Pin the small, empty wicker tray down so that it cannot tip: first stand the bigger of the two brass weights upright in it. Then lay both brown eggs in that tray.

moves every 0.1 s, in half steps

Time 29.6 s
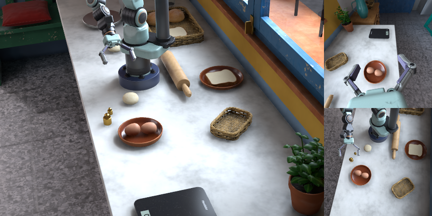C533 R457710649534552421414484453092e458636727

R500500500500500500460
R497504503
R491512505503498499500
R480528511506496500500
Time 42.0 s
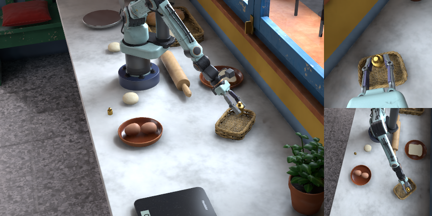C533 R557758646562569464450499413030e489669681

hold
hold
R498502499
hold
hold
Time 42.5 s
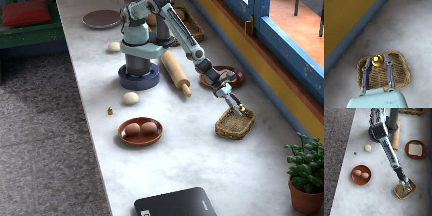C533 R558761646562569463450499414030e490671680

hold
R506504502
R511512505
R513530505
R511544505
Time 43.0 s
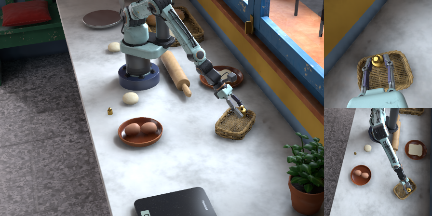C533 R559762646562569463450499414030e492672679

R506552502
R504548502
R500538500
R500528500
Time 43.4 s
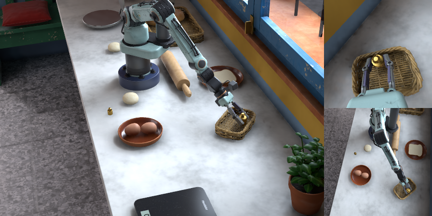C533 R560771647562569464450499414030e494679677

R500516500
R500510500500500500510
R500504500500500500506
hold
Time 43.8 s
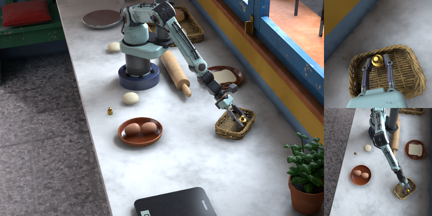C533 R560773647562569463450499414032e494681676

hold
hold
hold
R500488500
R500474500
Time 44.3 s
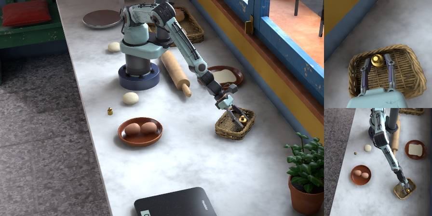C533 R560773647562569463450499414036e494681676

R496450500e490456518
R487432501502498501500e481440525
R460418498502494501500
R430418496502490501524
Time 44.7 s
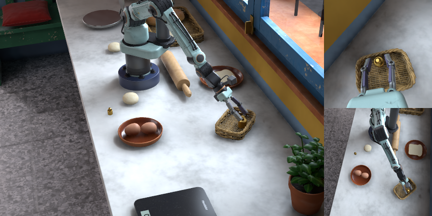C533 R558763647562570464450500413036e491672679

R400430495500484500500
R383446494500482500500
R373462492500480500500
R369472492502480501500
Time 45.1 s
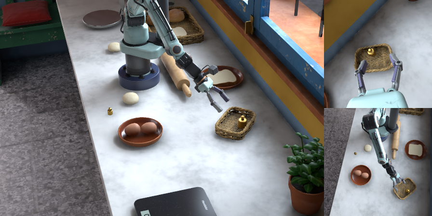C533 R540753646565570470459500409060e476661682

R369480492501480503500
R366486493501480503500
R368492494501480503500
R366494493502480501500
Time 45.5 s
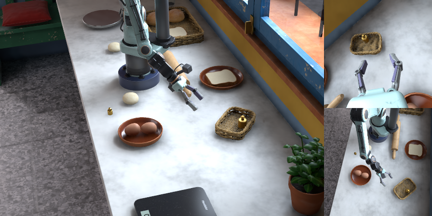C533 R518750645567571478470500405060e462658684

R367500492500478500500
R365504491500478500500
R366510493499478502500
R368512494501480503500e443524496
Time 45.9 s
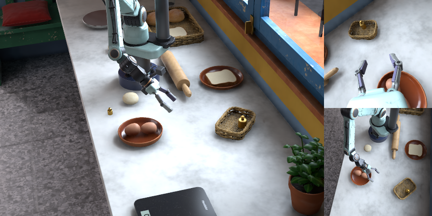C533 R495750644569571487482500402060e450660685

R374520495501480503500
R383526494501482503500
R405536494501484503500
R431540495500488500500
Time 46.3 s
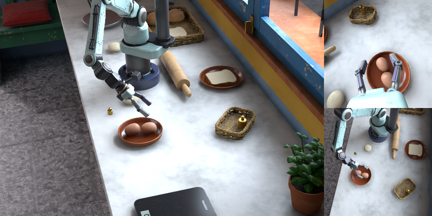C533 R475754643569572495493500400060e441665683

R462540497
R487532499500496500500
R500520500
R503510499
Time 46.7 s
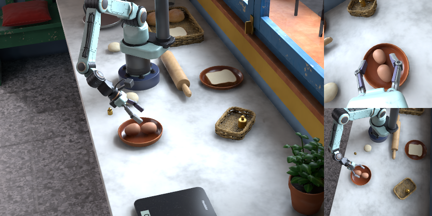C533 R471759642569572497496500400060e438671681

hold
hold
hold
R504508500
R509518499
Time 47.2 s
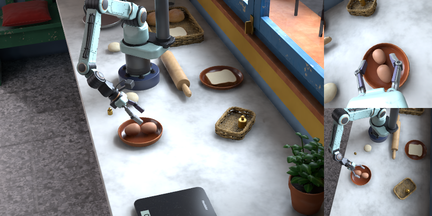C533 R471760642569572497496500400060e438671680

R517534501
R524548499
R526554500
R526552500
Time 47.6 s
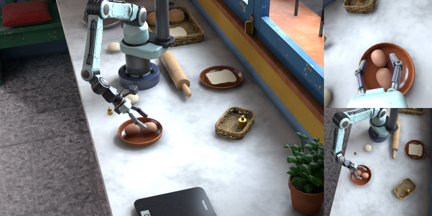C533 R474767642569572497496500400060e439676677

R520542500
R515530500
R509518499
hold
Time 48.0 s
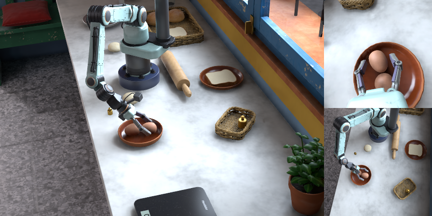C533 R477773642569572497496500400060e440680675

hold
hold
R500500500500500500480
hold
hold
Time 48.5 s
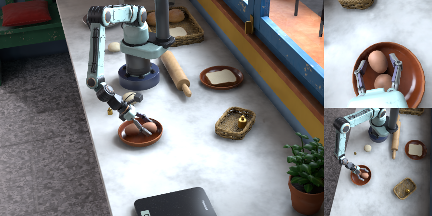C533 R477773642569572497496500400058e440680675

hold
hold
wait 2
R500500500500500500496
hold
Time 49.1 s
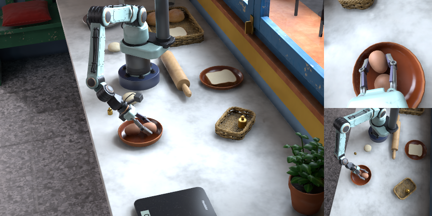C533 R477773642569572497496500400042e440680675

hold
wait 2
R500490500
R502476501
R513452501500502500500
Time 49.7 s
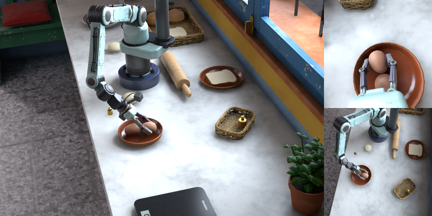C533 R477772642569572497496500400042e440679675

R528434501500506500500
R558426501500512500500
R586428502501518498500e552432526
R611438504501522498500
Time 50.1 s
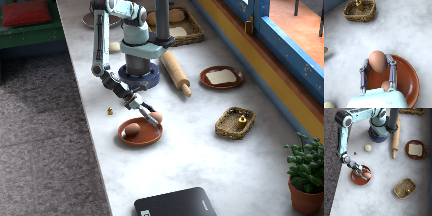C533 R485761642569572493490500400042e445669679

R622448504501524498500
R628460504499524497500
R631470503498526499500
R631478503498526499500
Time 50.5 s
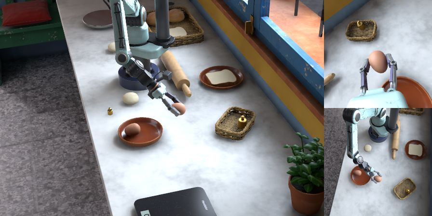C533 R506753643568571484476500403042e456661682

R633484504500526500500
R633490504501526498500
R633496504499528497500
R629504502498526499500
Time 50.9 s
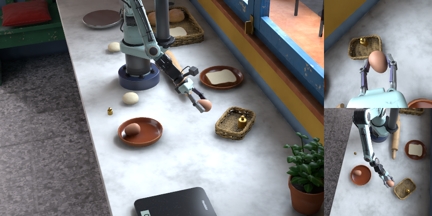C533 R528751643565571473462500408042e469660683

R620512503498524499500
R601522503500520500500
R575532503501516498500
R542534503
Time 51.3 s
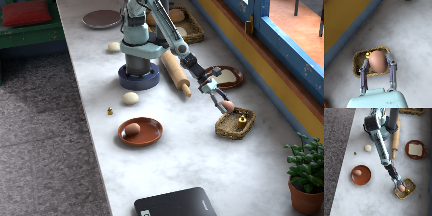C533 R546755643561571465450500413042e482664682

R521532502
R506520500
hold
hold
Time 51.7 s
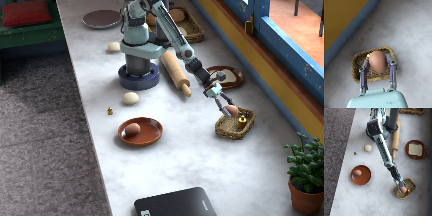C533 R549759644561571464449501414042e484668680

hold
R498508499
R498520499
R500538500e514526487
R500552500
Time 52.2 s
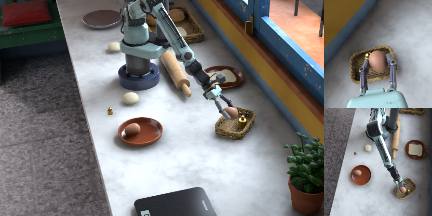C533 R549762643561571464449501414042e485670678

R500556500
R500552500
R500542500
R499532502
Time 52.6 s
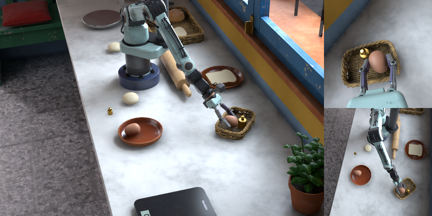C533 R549770643561571464449501414042e487676675

hold
R500508500499500502510
R500502500499500502506
hold
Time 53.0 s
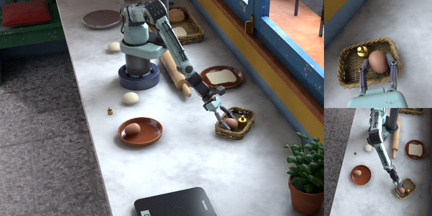C533 R549773644561571464449500414048e487678675

hold
hold
hold
R500490500
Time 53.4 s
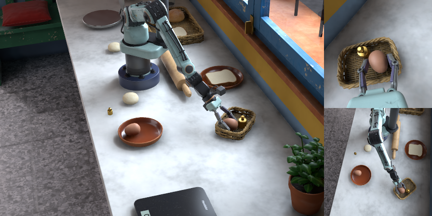C533 R549773644561571464449500414048e488678675

R498476499
R496448500
R486428498500498500500
R457416499500496500500
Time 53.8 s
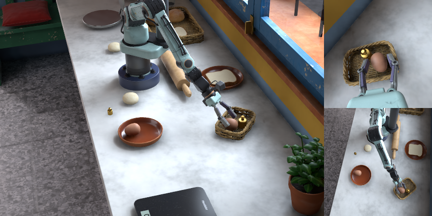C533 R548766644561571464449500414048e486673677

R425418499500492500518
R394432499500490500500
R379448499500488500500
R370462499502486501500
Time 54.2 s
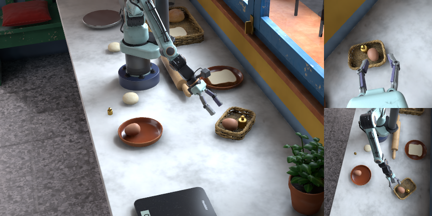C533 R533754643562571467454500411057e473661682

R366472500502486501500
R366480500502486501500e426478521
R364486499500486500500
R364492499500486500500
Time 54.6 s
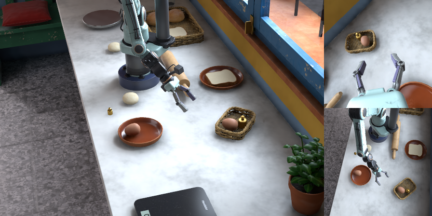C533 R511750643564572473461500408066e460657686

R362496498499486502500
R362500498501486503500
R364504499501486503500
R364510499502486501500
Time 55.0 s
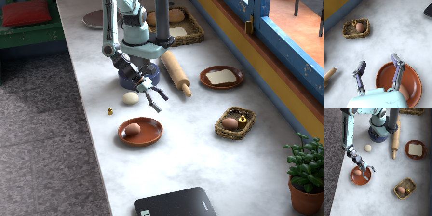C533 R488749643566572478468500405066e448657688

R364514499500486500500
R368520499500486500500
R379526499499486502500
R401536497501488503500
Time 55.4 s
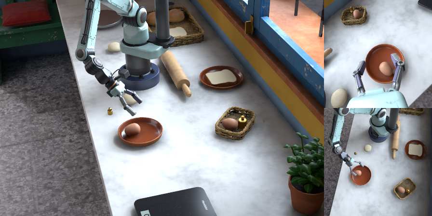C533 R465752643567572483476500403066e437663688

R427542497
R460542498
R486534498500498500500
R498522499
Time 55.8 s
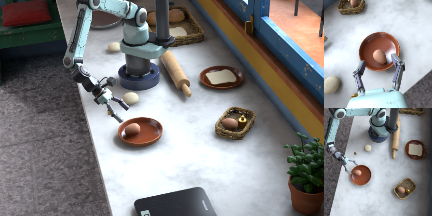C533 R456759643567573486480500402066e431670686

hold
hold
hold
R505508498
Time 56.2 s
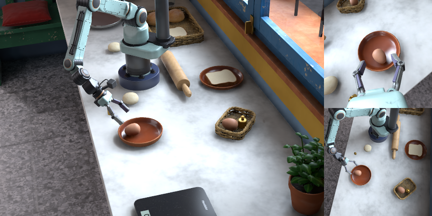C533 R456760643567573486480500402066e431671685

R510518498
R517534496
R523548497
R526554496
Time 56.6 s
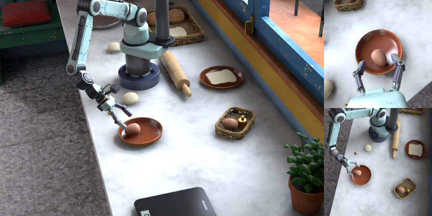C533 R459766642567573486480500402066e431674683

R526554496e512538472
R519542495
R514532497
R507518499
